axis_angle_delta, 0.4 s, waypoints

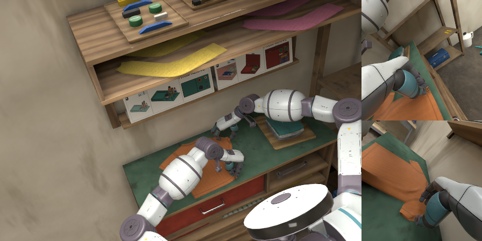R 890 -216 897, 17 -2 -98, 41 91 5, 44, tips 21 26 153, 30 90 155, 6 90 155. L 676 -137 883, 5 -2 -100, 5 100 -2, 0, tips 21 -48 154, 30 -64 155, 6 -60 154. Base. Camera -249 397 2185, 71 -24 -66, -43 -89 -14

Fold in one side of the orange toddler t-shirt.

right position: -0.2 -0.4 -1.0; rotation: 0.22 0.50 -0.84 9.8; gripper: 4.4; thumb: 0.0 0.0 0.0; index: 0.0 0.0 0.0; middle: -0.1 0.0 0.0
left position: 0.0 0.0 0.0; thumb: 0.5 -3.8 -1.8; index: -0.2 2.7 -1.2; middle: 0.1 0.9 -0.5
base: 0.0 0.0 0.0
